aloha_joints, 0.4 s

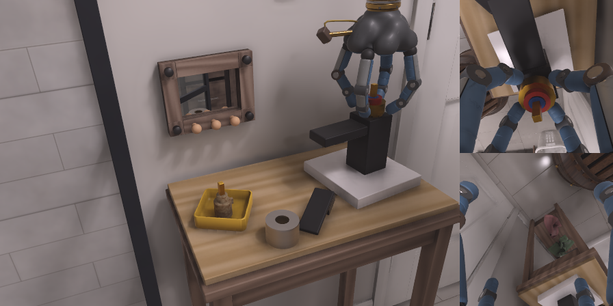R joints 52 45 -106 115 43 -97 -23, 496 -89 167, 0 0 -100, 0 100 0, 195, tips 0 -110 179, 109 0 179, 0 109 179, -109 0 179. L joints -47 82 120 99 -76 -61 148, 640 224 190, 1 0 -100, 90 43 1, 55, tips 0 37 179, 38 0 179, 0 -38 179, -38 0 179. Torso joints 541. Base. Camera 112 815 485, 79 -39 -46, -48 -88 -7
[-0.821, 1.439, 2.101, 1.729, -1.323, -1.069, 2.576, 0.28, 0.000, 0.037, 0.179, 0.038, 0.000, 0.179, 0.000, -0.038, 0.179, -0.038, 0.000, 0.179, 0.900, 0.783, -1.850, 2.001, 0.750, -1.689, -0.406, 1.00, 0.000, -0.110, 0.179, 0.109, 0.000, 0.179, 0.000, 0.109, 0.179, -0.109, 0.000, 0.179, 0.541, 0.000, 0.000, 0.000]

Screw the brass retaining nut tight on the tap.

[-0.834, 1.417, 2.077, 1.730, -1.302, -1.099, 2.301, 0.18, 0.000, 0.032, 0.179, 0.031, 0.000, 0.178, 0.000, -0.034, 0.178, -0.033, 0.000, 0.178, 0.900, 0.783, -1.849, 2.002, 0.751, -1.690, -0.405, 1.00, 0.000, -0.110, 0.179, 0.109, 0.000, 0.179, 0.000, 0.109, 0.179, -0.109, 0.000, 0.179, 0.540, 0.000, 0.000, 0.000]
